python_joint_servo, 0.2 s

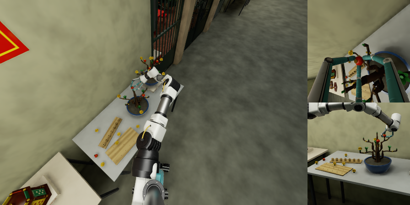R joints 60 111 -113 64 11 59 -102, 291 -814 333, 75 20 -64, -66 6 -75, 26, tips 0 -18 199, 17 10 199, -17 11 199. Torso joints 525. Base. Head -83 58. Camera -22 -84 1255, 6 -52 -85, -99 -12 0
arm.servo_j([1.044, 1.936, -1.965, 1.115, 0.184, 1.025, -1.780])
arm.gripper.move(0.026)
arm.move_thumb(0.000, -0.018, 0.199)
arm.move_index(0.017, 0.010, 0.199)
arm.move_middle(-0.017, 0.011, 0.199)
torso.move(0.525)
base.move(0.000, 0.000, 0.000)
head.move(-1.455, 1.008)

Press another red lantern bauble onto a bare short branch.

arm.servo_j([1.048, 1.930, -1.975, 1.112, 0.190, 1.022, -1.787])
arm.gripper.move(0.011)
arm.move_thumb(0.000, -0.008, 0.196)
arm.move_index(0.003, 0.003, 0.194)
arm.move_middle(-0.003, 0.003, 0.193)
head.move(-1.454, 1.008)
